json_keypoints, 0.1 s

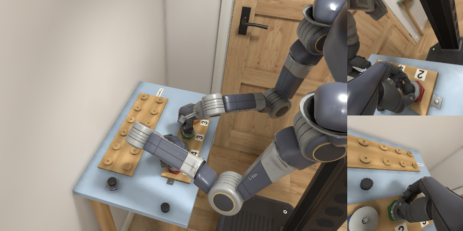R 448 -58 56, 2 1 -100, 75 -66 1, 0, tips 28 51 117, 22 55 123, 6 57 123, -10 43 56, -22 42 50. L 448 105 48, 2 -2 -100, 65 76 0, 19, tips 21 -31 124, 23 -67 125, 4 -62 124, -10 -43 56, -22 -42 51. Base. Camera 257 710 935, 21 -67 -72, -95 -30 0
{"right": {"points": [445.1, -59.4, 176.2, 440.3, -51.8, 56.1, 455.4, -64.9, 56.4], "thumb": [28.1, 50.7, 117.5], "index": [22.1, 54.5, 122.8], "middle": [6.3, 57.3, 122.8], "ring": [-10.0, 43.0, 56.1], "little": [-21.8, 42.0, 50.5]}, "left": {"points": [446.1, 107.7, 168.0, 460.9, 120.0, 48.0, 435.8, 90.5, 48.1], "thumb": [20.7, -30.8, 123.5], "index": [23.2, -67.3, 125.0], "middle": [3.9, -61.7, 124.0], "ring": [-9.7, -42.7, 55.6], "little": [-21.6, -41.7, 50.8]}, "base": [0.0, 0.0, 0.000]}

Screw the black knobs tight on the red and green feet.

{"right": {"points": [443.8, -58.4, 171.7, 437.3, -51.5, 51.6, 452.4, -64.6, 51.7], "thumb": [20.0, 63.7, 110.5], "index": [21.1, 43.5, 118.8], "middle": [4.9, 46.4, 117.7], "ring": [-10.1, 43.2, 56.0], "little": [-21.4, 42.0, 50.4]}, "left": {"points": [445.7, 106.8, 168.2, 455.1, 114.2, 48.3, 439.4, 96.3, 48.3], "thumb": [7.4, -58.9, 110.5], "index": [21.4, -49.3, 119.7], "middle": [5.5, -51.3, 119.4], "ring": [-9.9, -42.9, 55.3], "little": [-21.3, -41.7, 50.8]}, "base": [0.2, 0.1, 0.000]}
